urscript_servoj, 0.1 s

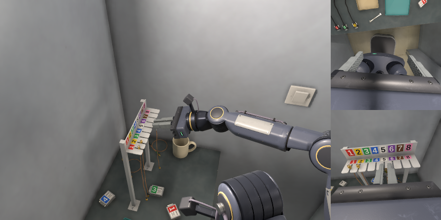R joints 22 29 9 69 42 22 -72, 719 -375 1180, 92 18 -34, 20 -98 0, 7. L joints -49 31 0 51 -14 113 45, 376 -29 1282, 0 0 -100, 0 -100 0, 110. Torso joints 514. Camera 393 193 1859, 33 -65 -68, -89 -45 -1
servoj([0.3813, 0.5038, 0.1490, 1.2062, 0.7351, 0.3898, -1.2593]) # right
rq_move(239) # right
servoj([-0.8630, 0.5388, -0.0027, 0.8883, -0.2446, 1.9739, 0.7938]) # left
rq_move(0) # left
set_torso([0.514])

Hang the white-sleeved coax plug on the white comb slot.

servoj([0.3477, 0.5237, 0.1288, 1.1823, 0.7154, 0.3832, -1.2285]) # right
rq_move(255) # right
